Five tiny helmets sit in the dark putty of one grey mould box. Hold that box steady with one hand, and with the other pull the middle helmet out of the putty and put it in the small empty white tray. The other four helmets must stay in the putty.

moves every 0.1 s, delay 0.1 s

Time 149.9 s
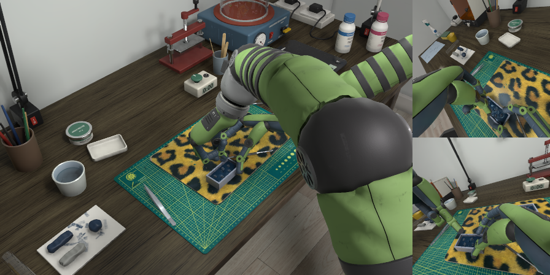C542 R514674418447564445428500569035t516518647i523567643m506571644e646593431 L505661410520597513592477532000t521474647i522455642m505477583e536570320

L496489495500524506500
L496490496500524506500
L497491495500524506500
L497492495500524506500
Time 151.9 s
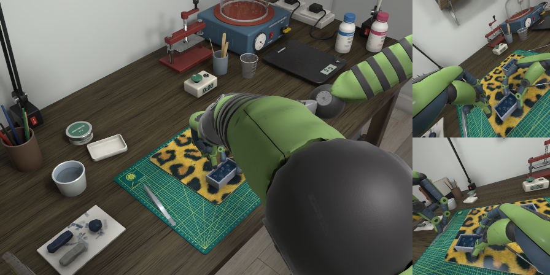C542 R514674418447564445428500569035t516518647i523567644m506571644e646593432 L500657405500599511550510414000t521474647i522455642m505477583e523559292

L500507500508523500500
L500508500508522500500
L499508500508522500500e444537477
L499507500509522500500e439547475
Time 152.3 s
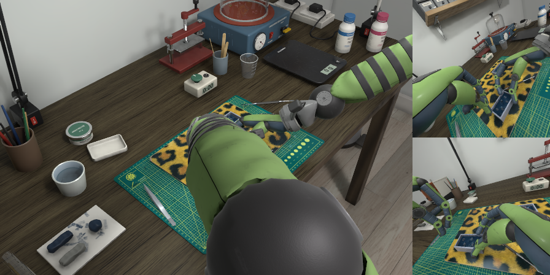C542 R514674418447564445428500569035t516518647i523567644m506571644e646593432 L500659406503598518528517405000t521474647i522455642m505477583e511564287

L499507500509523500500e434560473
L499506500509523500500e432573473
L499506500508523500500e436583476
L498505500508523500500e444589480
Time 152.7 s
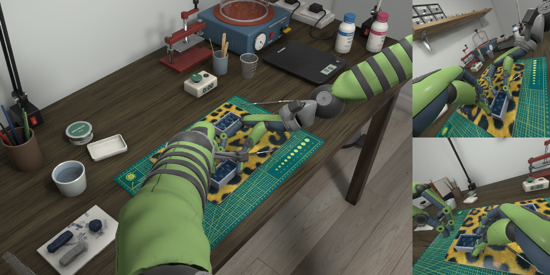C542 R514674418447564445428500569035t516518647i523567644m506571644e646593431 L500663406509596527499527404000t521474647i522455642m505477583e491581278

L498506500509523500500e454591486
L498506500509523500500e465589494
L498506501509522500500e474587498
L499507501508523501500e484578506
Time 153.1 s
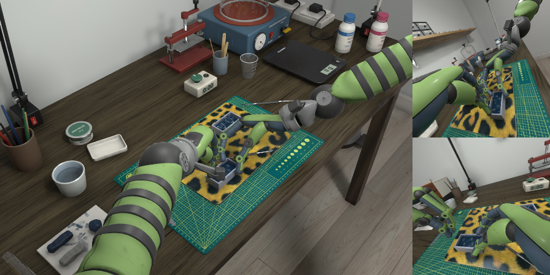C542 R514674418447564445428500569035t516518647i523567644m506571644e646593431 L500665407516593533475536410000t521474647i522455642m505477583e475609273

L499507501508523501500e491570513
L500507501508522501500e497558515
Re498500501 L500505501506515500500e499540512
L501503500503508500500
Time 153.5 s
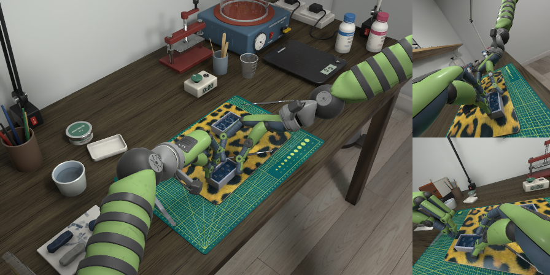C542 R514674418447564445428500569035t516518647i523567644m506571644e646593431 L500667408524590536452543424000t521474647i522455642m505477583e471633275

L501499500
hold
hold
hold
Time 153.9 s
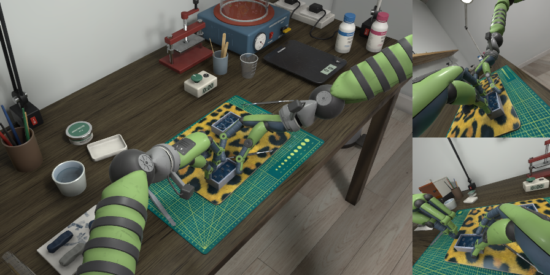C542 R514674418447564445428500569035t516519647i523567644m506571644e646593432 L500668408527589537447545429000t521474647i522455642m505477583e471638277

hold
hold
L501499500
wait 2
Lt498472498i499492500
Lt499466496
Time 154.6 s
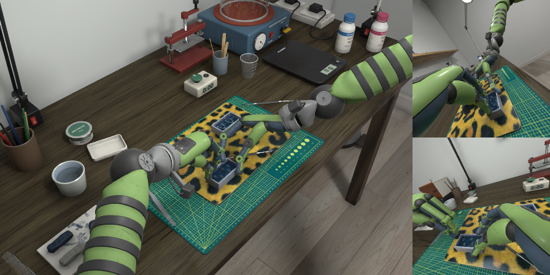C542 R514674418447564445428500569035t516519647i523567644m506571644e646593432 L500668408527589537447545428000t520472647i522454642m505477583e471638277

Lt501466494i498489502
Lt503468491i499487502
Rt500517500 Lt504471490i500487501
Li501488500
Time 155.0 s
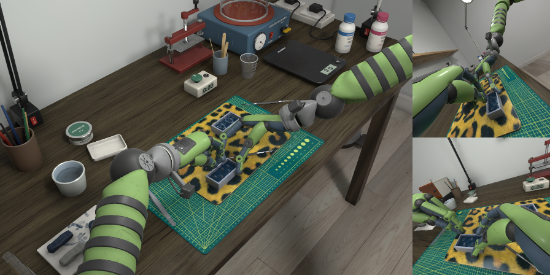C542 R514674418447564445428500569035t516519647i523567644m506571644e646593432 L500668408527589537447545428000t519440644i521430645m505477583e471638277

Li501488499
Li501488499
Li500489499
hold
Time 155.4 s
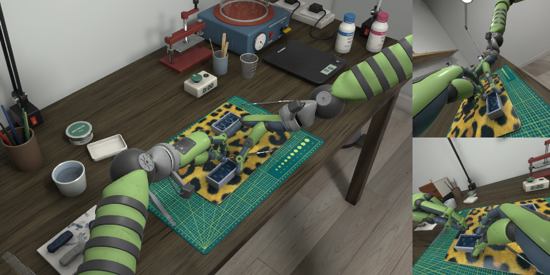C542 R514674418447564445428500569035t515518647i523566644m506571644e646593432 L500668408527589537447545428000t522423637i523412645m505477583e471638277

Li500497499
hold
Lt500499500
Lt500498499
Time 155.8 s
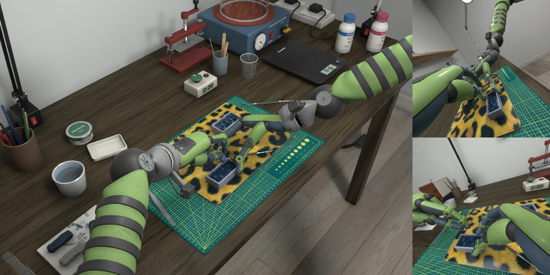C542 R514674418447564445428500569035t515518647i523566644m506571644e646593432 L500668408527589537447545428000t523421636i523407644m505477583e471638277

L501504499t501497498
L501513499t500498499
L501521499t500498499
L501525499
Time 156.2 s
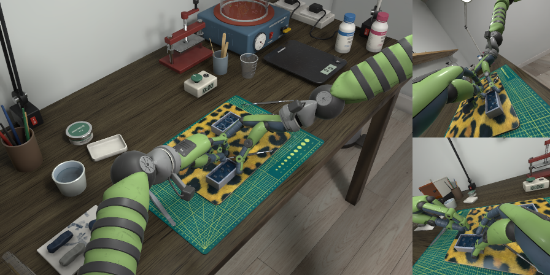C542 R514674418447564445428500569035t515518647i523566644m506571644e646593432 L500670408527589536447545428000t523419634i523407644m505477583e471639277

L501522499t500501500
L501515499t500501501
L501508499
hold
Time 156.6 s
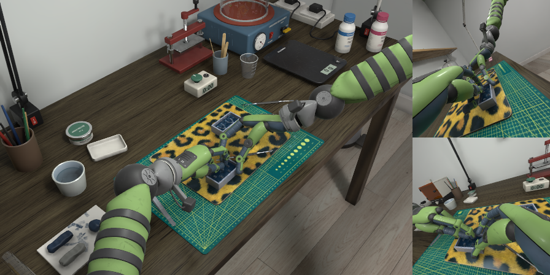C542 R514674418447564445428500569035t515518647i523566644m506571644e646593432 L500677408527589537447545428000t523419635i523407644m505477583e471643277

L501502500
L500502500
L500502500
hold
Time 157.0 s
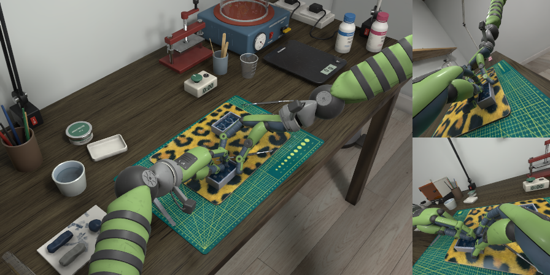C542 R514674418447564445428500569035t515518647i523566644m506571644e646593432 L501678408527589537447545428000t523419635i523407644m505477583e471644277

hold
Lt500499500
Lt501498499
hold
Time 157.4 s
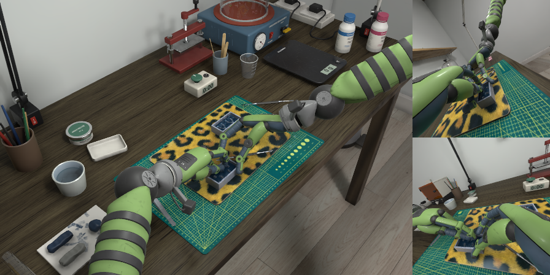C542 R514674418447564445428500569035t515518647i523566644m506571644e646593432 L500678408527589537447545428000t523418634i523407644m505477583e471644277

Lt500501501i500506500
hold
hold
Li500504500
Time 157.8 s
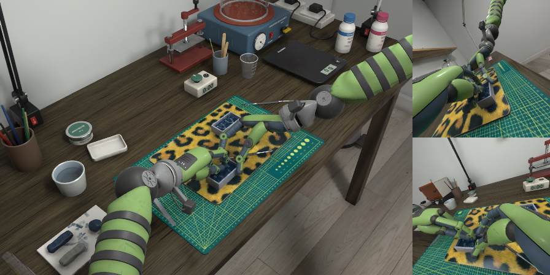C542 R514674418447564445428500569035t515518647i523566644m506571644e646593432 L500678408527589537447545428000t523419635i523410644m505477583e471644277

Lt500498499i500506500
Lt500497498i500507500
Lt500496497
Lt500499499i500507500
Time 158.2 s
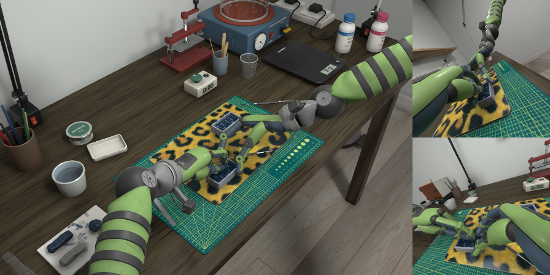C542 R514674418447564445428500569035t515518647i523566644m506571644e646593432 L500678408527589537447546428000t523419635i523411644m505477583e471644277

Lt500497499
Rt502517501i499493498 Lt500498500
Li499507500
Lt500499500i499505500
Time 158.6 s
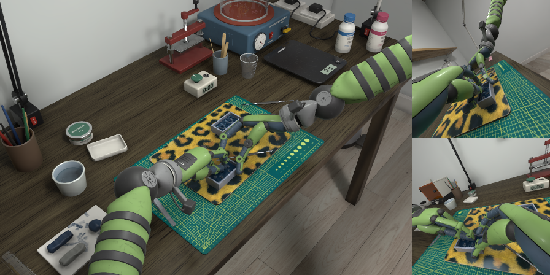C542 R514674418447564445428500569035t515518647i523566644m506571644e646593432 L500678408527589537447546428000t523419635i524411644m505477583e471644277

Lt500501500i499503500
Lt500499500i500502500
Li500502500
Lt501497499i500502500
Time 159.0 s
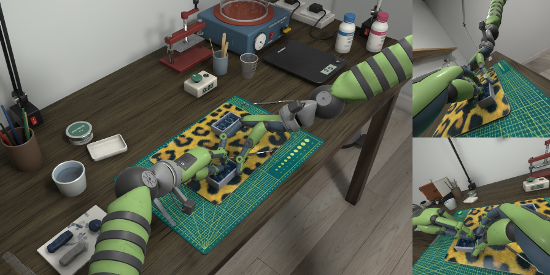C542 R514674418447564445428500569035t516518647i524566643m506571644e646593432 L500678408527589537447546428000t523420635i523411644m505477583e471644277

hold
L501499499
L501498499t500501500
Lt500499499
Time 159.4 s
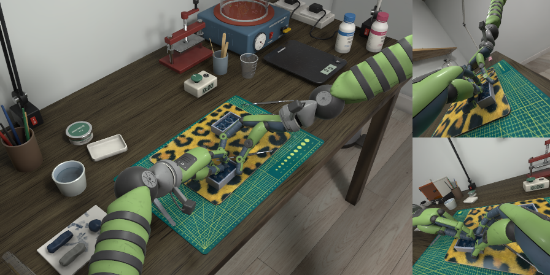C542 R514674418447564445428500569035t516518647i524566643m506571644e646593432 L500678408527589537447545428000t523419635i523410644m505477583e471644277

Lt500498499
hold
hold
Lt500499500i500504500
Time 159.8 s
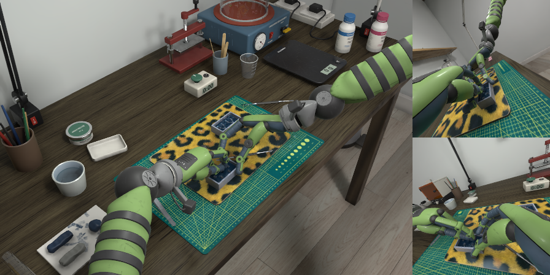C542 R514674418447564445428500569035t516518647i524566643m506571644e646593432 L501678408527589537447545428000t523419635i523410644m505477583e471644276

hold
Lt501500500
Lt500501500
Lt500499500
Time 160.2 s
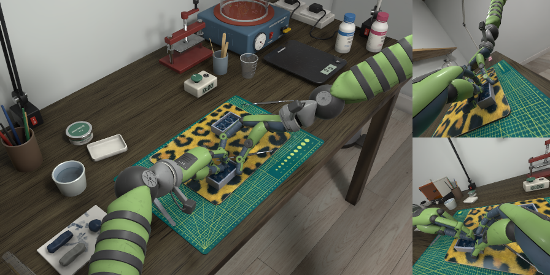C542 R514674418447564445428500569035t516518647i524566643m506571644e646593432 L501678408527589537447545428000t523420635i523411644m505477583e471644276

Lt500498499
hold
hold
Lt500499500
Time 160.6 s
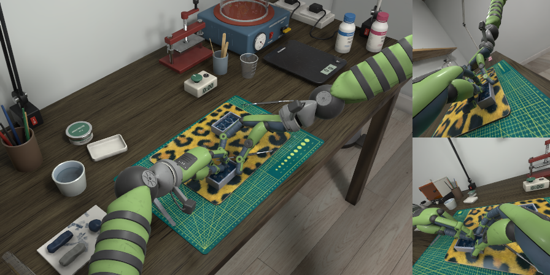C542 R514674418447564445428500569035t516518647i524566643m506571644e646593432 L501678408527589537447545428000t523420635i523411644m505477583e471644276

hold
Lt500501500
Lt500499500
Lt501497499
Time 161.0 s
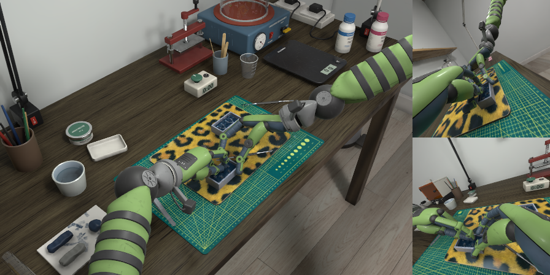C542 R514674418447564445428500569035t516518647i524566643m506571644e646593432 L501678408527589537447545428000t523421636i523412644m505477583e471644276

Lt501496498
Lt500498499
L501499500t500501500
L501499501t499500500
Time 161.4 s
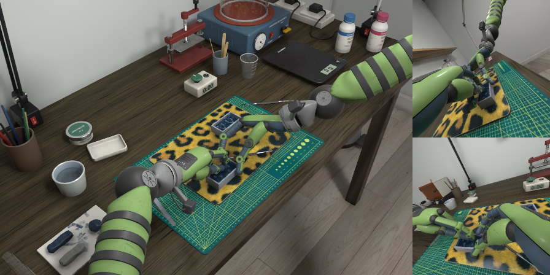C542 R514674418447564445428500569035t516518647i524566643m506571644e646593432 L501678408527589537447545428000t523420635i523411644m505477583e471644276

Lt500499500
L502499501t500498499
L502499501
hold
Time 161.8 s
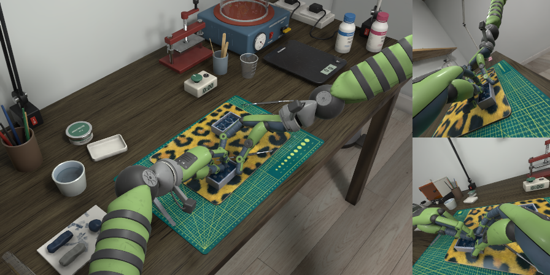C542 R514674418447564445428500569035t516518647i524566643m506571644e646593432 L501678408527589537447545428000t523420636i523412644m505477583e471644277

hold
hold
L500500499
L499500499
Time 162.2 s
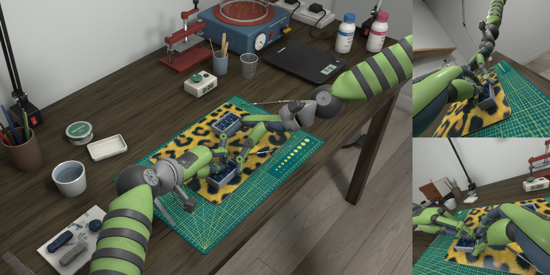C542 R514674418447564445428500569035t516518647i524566643m506571644e646593432 L501678409527589537447545428000t523420635i523412644m505477583e471643277

L499498499
L500497499
L501496498502497499500
L502496497503495498500
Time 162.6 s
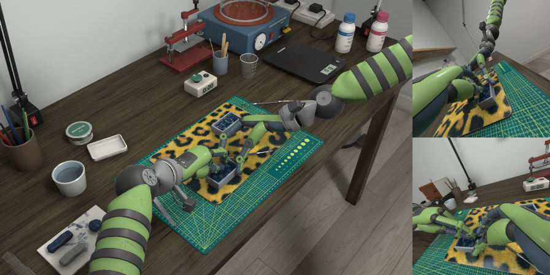C542 R514674418447564445428500569035t516518647i524566643m506571644e646593432 L501678408527589537447545428000t523420635i523412644m505477583e471643277

L502496496504493497500
L502496496505493497500
L502497496505492497500
L503497496505493497500
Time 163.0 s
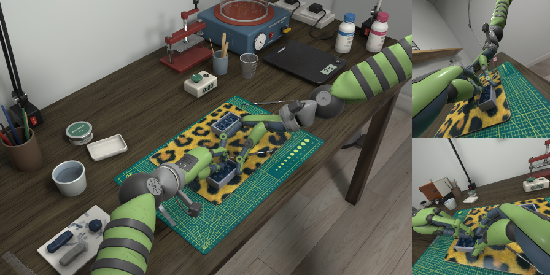C542 R514674418447564445428500569035t516518647i524566643m506571644e646593432 L501676408527586543454550427000t523420635i523412644m505477583e470643273

L502498497504495497500
L502498498
hold
hold
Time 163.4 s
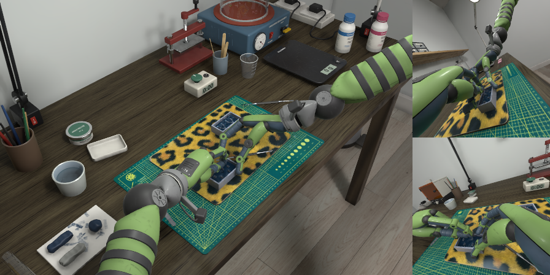C542 R514674418447564445428500569035t516518647i524566643m506571644e646593432 L502676407527584548460555427000t523420635i523412644m505477583e470644269

hold
Li500495500
hold
hold
hold
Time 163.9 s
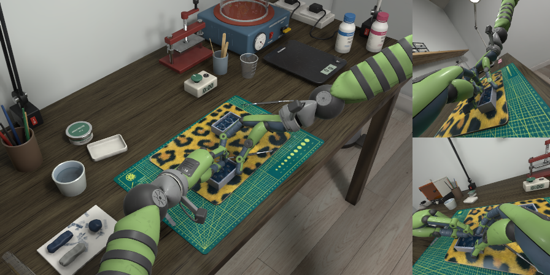C542 R514674418447564445428500569035t516518647i524566643m506571644e646593432 L502676407527584548460555427000t523419635i523407644m505477583e470644269

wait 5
L500504499e500505500
L499509499e501509500
L499510499e501511502
L500506500e501507502
L501504500e500503500
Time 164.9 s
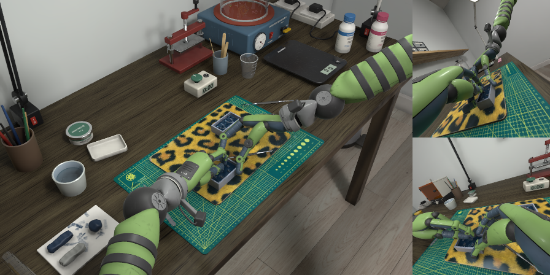C542 R514674418447564445428500569035t516518647i524566643m506571644e646593432 L501678407527584548460555427000t523419635i523407644m505477583e470646269

L501502500e500502501
L500502499e500502500
Le500502500
hold
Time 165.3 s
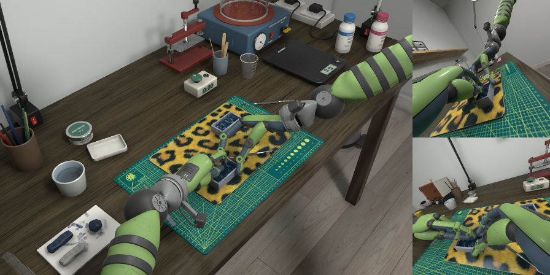C542 R514674418447564445428500569035t516518647i524566643m506571644e646593432 L501679407527584548460555427000t523419635i523407644m505477583e470647269

hold
L501499500
hold
hold
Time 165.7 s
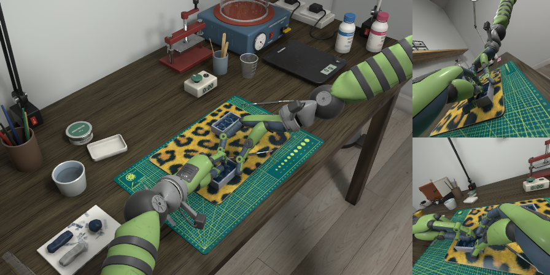C542 R514674418447564445428500569035t516518647i524566643m506571644e646593431 L501680407527584548460555427000t523419635i523407644m505477583e470647269

hold
Li500507500
hold
Li500507500
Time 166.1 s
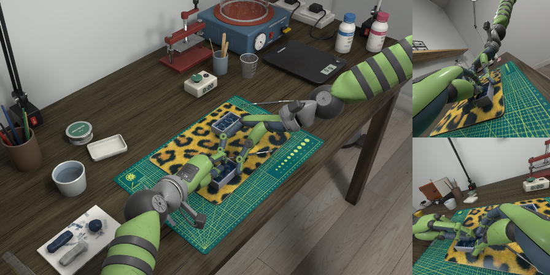C542 R514674418447564445428500569035t516518647i524566643m506571644e646593431 L501680407527584548460555427000t523419635i524409644m505477583e470647269

Lt501498499i499507500
Lt501496498i499507500
Lt502495497i499507500
Lt502494497
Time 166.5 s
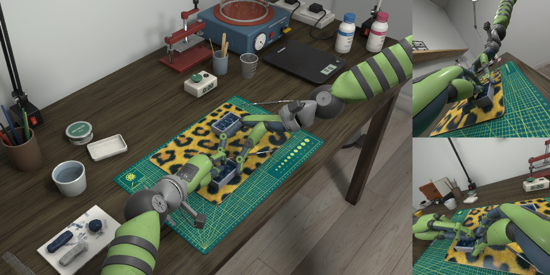C542 R514674418447564445428500569035t516518647i524566643m506571644e646593431 L501679407527584548460555427000t523419635i523410644m505477583e470647269

Lt502494496
hold
hold
L501498499
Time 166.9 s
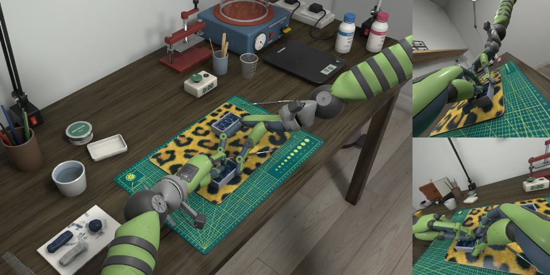C542 R514674418447564445428500569035t516518647i524566643m506571644e646593431 L501680407527584548460555427000t524419634i523410645m505477583e470647269

L501497499
L501495499
L500494500
L500491500
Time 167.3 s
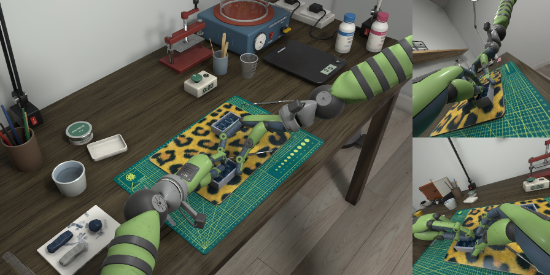C542 R514674418447564445428500569035t516518647i524566643m506571644e646593431 L502679407527584548460555427000t524419634i523410645m505477583e470647269

L500488500
L501486499
L501486499e500494501
L501490499e500496500
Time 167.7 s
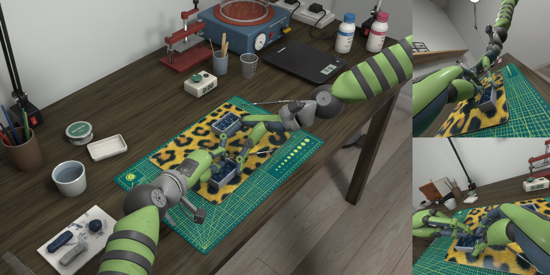C542 R514674418447564445428500569035t516518647i524566643m506571644e646593431 L501676407527584548460555427000t524419634i523410645m505477583e470645269

Le500498500
hold
hold
hold
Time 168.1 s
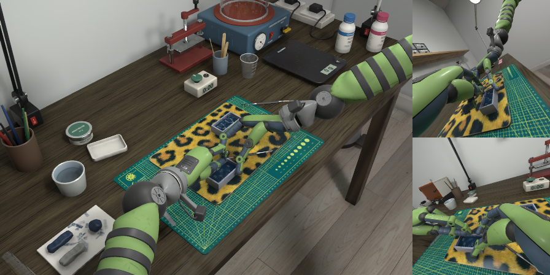C542 R514674418447564445428500569035t516518647i524566643m506571644e646593431 L502674407527584548460555427000t524419634i523410645m505477583e469643269

hold
L495497501500497500500
L489496502499494500500
Re498500501 L481494504499489500500e500481497
L476493506499486501500
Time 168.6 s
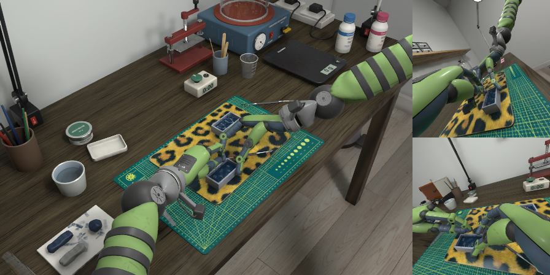C542 R514674418447564445428500569035t516518647i524566643m506571644e646593431 L499673408525584548463554425000t524419634i523410645m505477583e469642268

L470493508499483501500
L467492509499481501500
L465493510498479500500
L464493511498479500500
